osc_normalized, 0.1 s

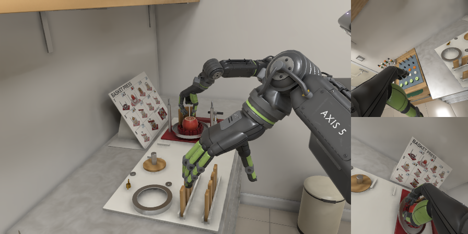R 503 -406 184, 0 0 -100, 89 -46 0, 22, tips 15 29 125, 23 66 126, 6 65 125, -10 40 66, -22 39 60. L 405 247 318, 0 -1 -100, -100 -1 0, 96, tips 15 12 123, 21 -106 124, 4 -106 125, -13 -107 122, -28 -104 102. Base. Camera 436 693 626, 10 -92 -39, -99 -10 -4

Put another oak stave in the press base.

[-0.051, 0.141, -0.009, -0.008, 0.006, 0.029, 0.54, 0.000, 0.000, 0.000, 0.000, 0.000, 0.000, 0.000, 0.000, 0.000, 0.000, 0.000, 0.000, 0.000, 0.000, 0.000, 0.000, 0.000, 0.000, 0.000, 0.000, 0.000, -1.00, 0.000, 0.000, 0.000, 0.000, 0.000, 0.000, 0.000, 0.000, 0.000, 0.000, 0.000, 0.000, 0.000, 0.000, 0.000, 0.000, 0.000, 0.000]
